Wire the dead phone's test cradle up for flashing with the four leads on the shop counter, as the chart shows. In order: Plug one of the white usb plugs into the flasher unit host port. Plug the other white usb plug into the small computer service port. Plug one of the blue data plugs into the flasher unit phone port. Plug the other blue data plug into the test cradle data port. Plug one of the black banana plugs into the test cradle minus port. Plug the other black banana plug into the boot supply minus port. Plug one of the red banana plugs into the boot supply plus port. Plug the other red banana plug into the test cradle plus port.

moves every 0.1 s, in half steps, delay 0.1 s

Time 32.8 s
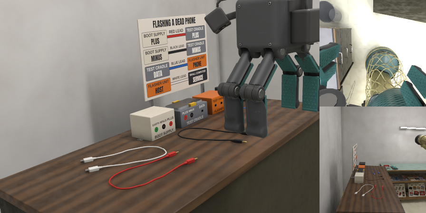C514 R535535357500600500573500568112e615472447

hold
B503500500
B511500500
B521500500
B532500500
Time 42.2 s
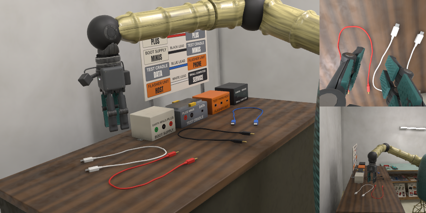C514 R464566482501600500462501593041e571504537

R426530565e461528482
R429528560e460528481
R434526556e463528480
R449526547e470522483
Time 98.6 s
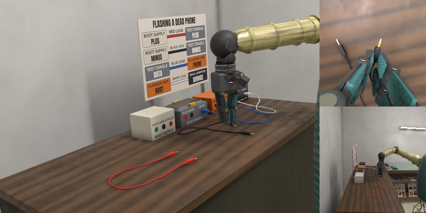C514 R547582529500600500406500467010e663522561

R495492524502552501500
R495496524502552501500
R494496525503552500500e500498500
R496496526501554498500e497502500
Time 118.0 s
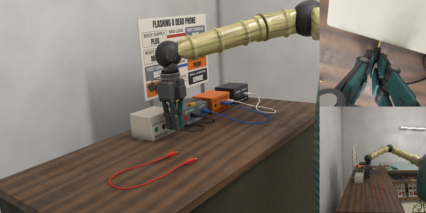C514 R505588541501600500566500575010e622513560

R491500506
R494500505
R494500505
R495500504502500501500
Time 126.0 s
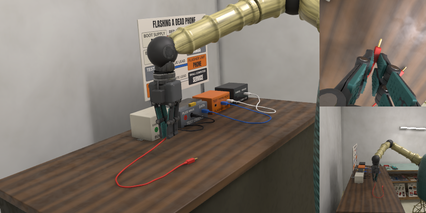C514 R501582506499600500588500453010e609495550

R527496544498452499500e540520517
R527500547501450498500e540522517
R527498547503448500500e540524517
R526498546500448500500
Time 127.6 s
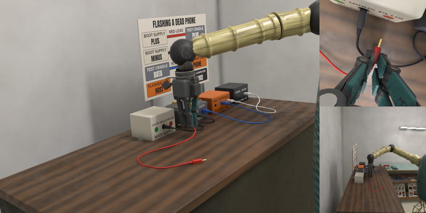C514 R517588543501600499566500575010e634513561

hold
hold
hold
hold
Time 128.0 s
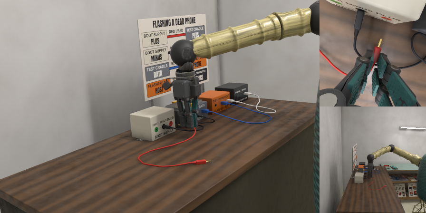C514 R517588544500600500566500576010e635513561

hold
hold
hold
R487500508
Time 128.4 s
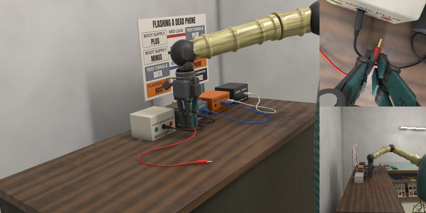C514 R517588544500600500566500575010e635513561

R475500517
R473500517
R477500515e480506500
R483498513
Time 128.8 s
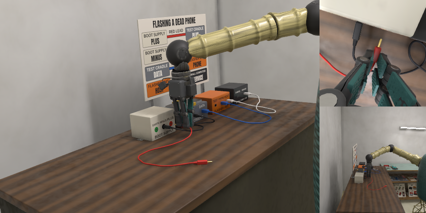C514 R513588547501600500566500575010e631513561

R486500512
R489500509
R491500506
hold
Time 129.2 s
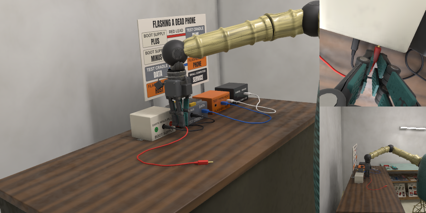C514 R510588549500600499565500576010e628514561

hold
hold
R499500502
hold
R495500504
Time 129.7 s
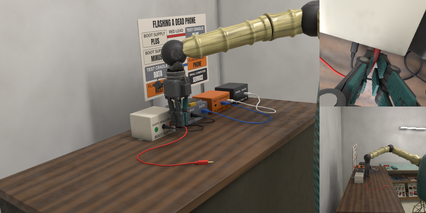C514 R509588550500600500565500576010e628514560

R494500505
R491500506
R489500509
R487500511
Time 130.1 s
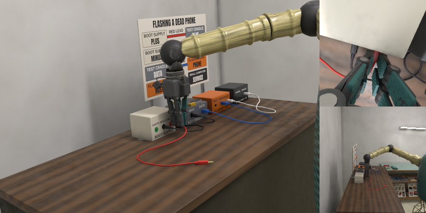C514 R509588550501600499566500576010e627514560

R486500512
hold
hold
R495500504
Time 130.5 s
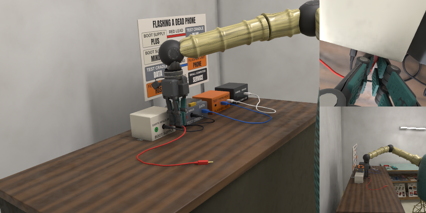C514 R508588551501600499565500576010e626513560

R499500502
R500500500
R501500498
Re506506502
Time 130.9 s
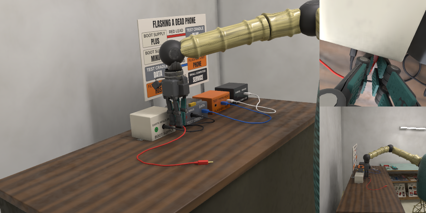C514 R508588551501600500565500576010e626513560

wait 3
R501500498500500500522
R498500499
hold
hold
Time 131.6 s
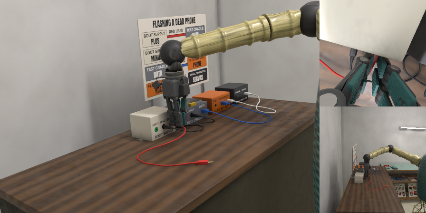C514 R508588551500600500565500576010e627514560

hold
hold
hold
hold
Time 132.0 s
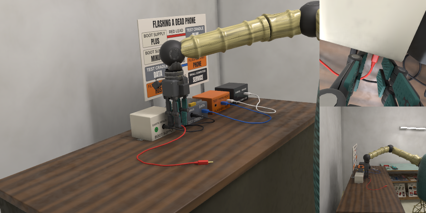C514 R508588551500600500565500576032e627514560

hold
hold
R502484497
R506468492500502500500
R508460486500510500500
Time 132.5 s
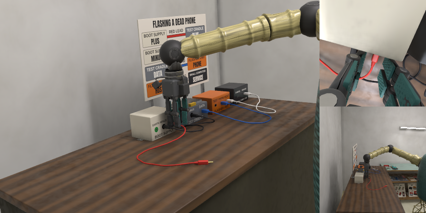C514 R508587551500600500565500576032e627513560

R510462480501520498500e508484496
R511470471501534498500
R511478461500544500500
R511482451500552500500e505476494
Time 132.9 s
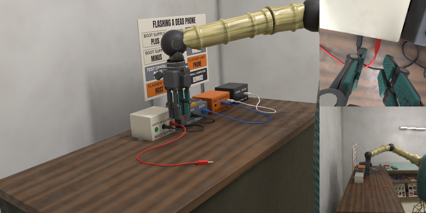C514 R510580547500600500576499565032e629509559

R511486444498558499500e505476494
R511494441498560499500e500478493
R510496443500560500500e499478492
R506498440500562500500e496478492
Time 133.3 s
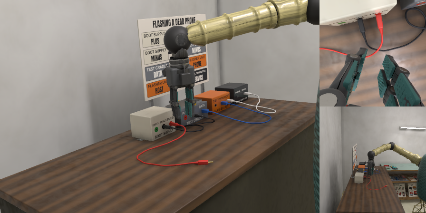C514 R513577535500600500596500529032e630504558

R506500440500562500500e491476491
R505504439500562500500e490476490
R504506441498562499500e485476489
R504506441498560499500e484476488
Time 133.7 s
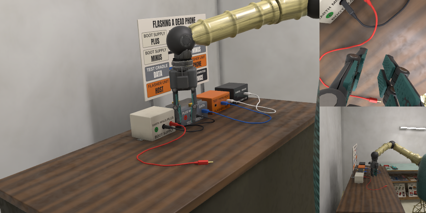C514 R515577523500600500598500483032e628498556

R504504441500560500500e482474487
R505506439500562500500e482474487
R504506444500560500500e483470485
R502504460500542500500e488478489
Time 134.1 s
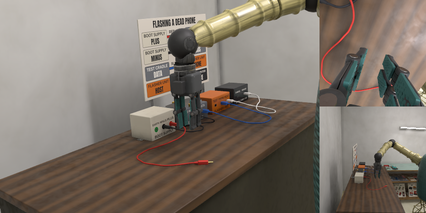C514 R516579510500600500581500441032e624493553

R500502476499526502500e493488492
R500502483500518500500e494492495
R500502483498516499500e491474486
R500502480498516499500e484436464
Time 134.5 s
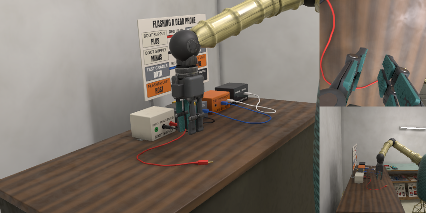C514 R516580503500600500564500423032e622489551

R501500478500516500500e478394435
R503498480500518500500e471366404
R501498478500522500500e461356377
R500500476502528501500e451362360
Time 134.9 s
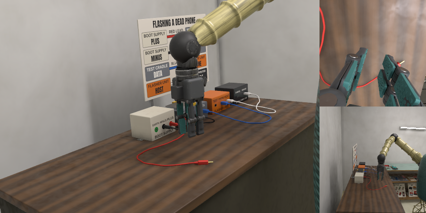C514 R516580499500600499554499416032e617469537

R502500474502530501500e448382358
R503500472500530500500e449406364
R504502468500534500500e442420356
R503502462500542500500e437430345
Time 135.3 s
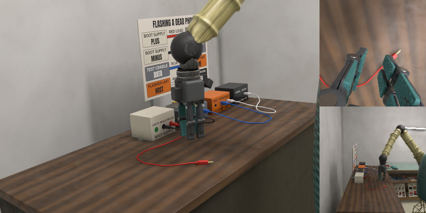C514 R517581493500600499535500406032e606444508

R502502457500544500500e440444348
R501502458500540500500e449462366
R504504468500534500500e461476390
R503502480500524500500e474488427
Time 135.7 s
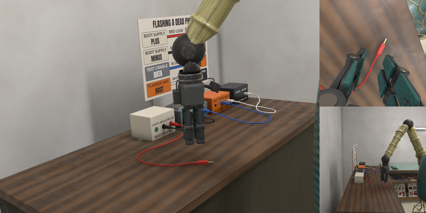C514 R517582485500600500505500400032e594432476

R499500487500514500500e486494458
hold
hold
R502504501500500500494
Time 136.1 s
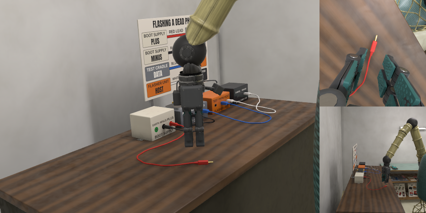C514 R517582482499600500492500400032e590430465

R500516500e481504489
R498532499e464510479
R498546499e452518477
R500552500e448522480
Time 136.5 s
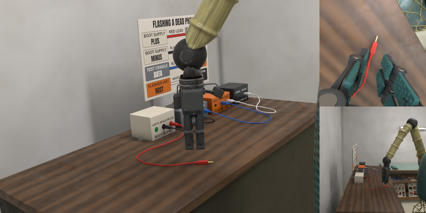C514 R517585482499600500492500400026e586431463

R500542500e456518485
R500530500e470514490
R500518500e480510490
R500512500e487506488
